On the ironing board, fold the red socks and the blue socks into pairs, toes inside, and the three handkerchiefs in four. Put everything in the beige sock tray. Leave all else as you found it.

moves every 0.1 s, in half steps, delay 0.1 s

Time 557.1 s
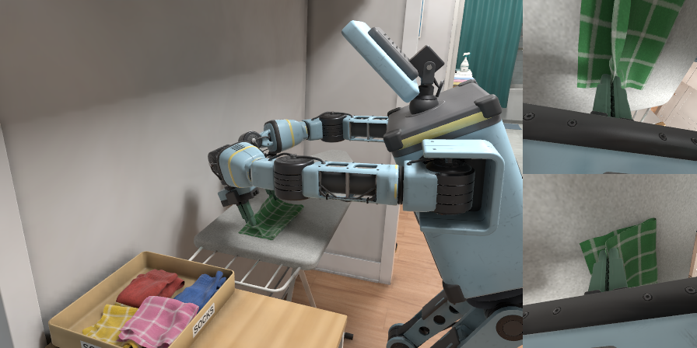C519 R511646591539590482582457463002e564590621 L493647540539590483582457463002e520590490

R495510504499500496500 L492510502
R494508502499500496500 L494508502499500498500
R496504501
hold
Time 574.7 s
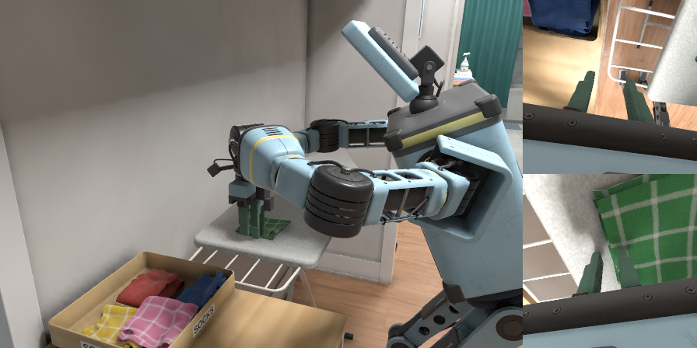C519 R497650531498600494540506592022e552589589 L493619475500600501544499590041e530571408

R499464496
R499456496
R499460496
R497476499
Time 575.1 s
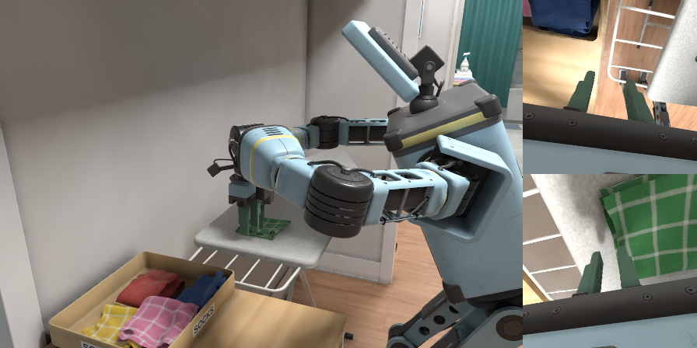C519 R496644530498600494540507591022e552586588 L493619475500600501544499590041e530571408

R500492500
hold
hold
R504494511500502500500 L501502508
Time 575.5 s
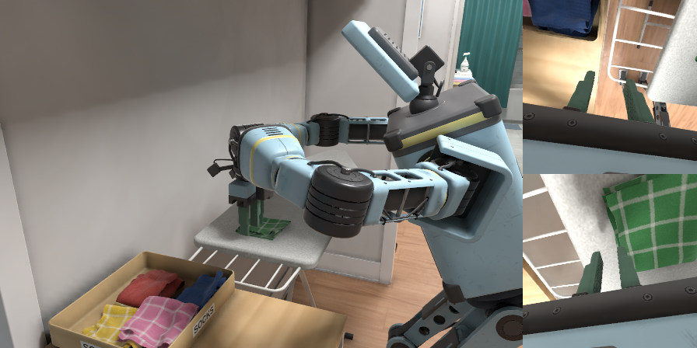C519 R496640530498600494540507591022e552584588 L493619475500600501544499590041e530571408

R509490520500504500503 L502502518498498501500
R511488528 L503502524
R512486530502502499500 L505504528
R515482533502504499500e506480532 L503506530
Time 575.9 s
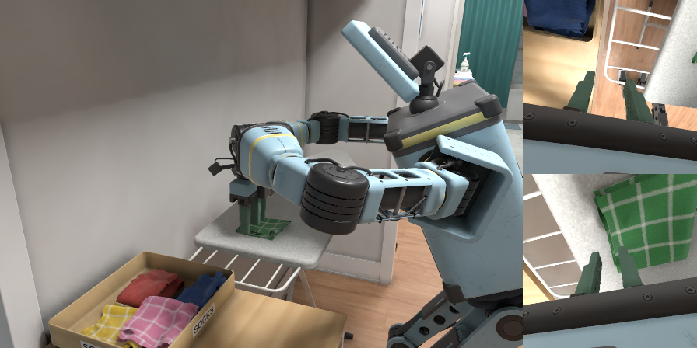C519 R498639533498600494542507591025e553583593 L494619479499600500544500590041e529571410

R518480536502504499500 L505506534
R520480544502506499500 L506506540
R525478551502506499505 L506508546
R529476558503506497500 L506510553498498501500
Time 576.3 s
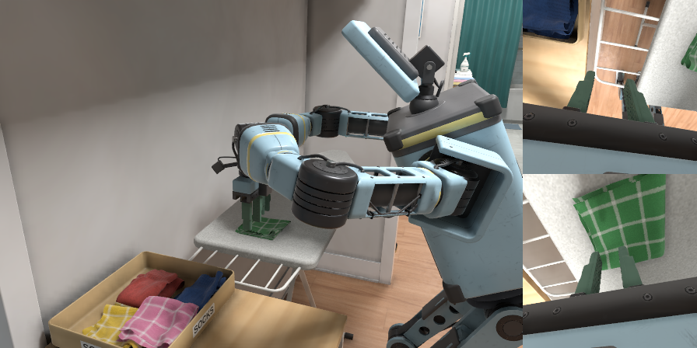C519 R502635542498600495545505589025e555579602 L495620486499600500543500590041e525570415

R531474564503508497503 L508512558e477494547
R534472569504508499500 L510514564e478492551
R539472576504508499503 L512514570
R542474579503510497500 L511516574498498501500
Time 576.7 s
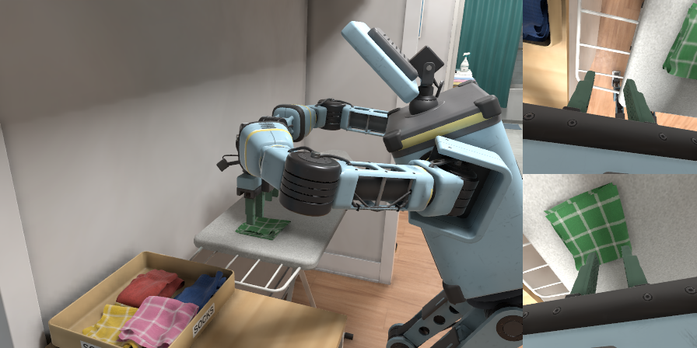C519 R509629556499600498550503587033e561576615 L497623499499600499543501590041e520569426

R546478584503512497503 L510518577
R548480585502514499500 L511518580
R553482588502518499503e565486572 L512520584498500501500e486504580
R556484589501520497500e572488569 L513520586e489500590
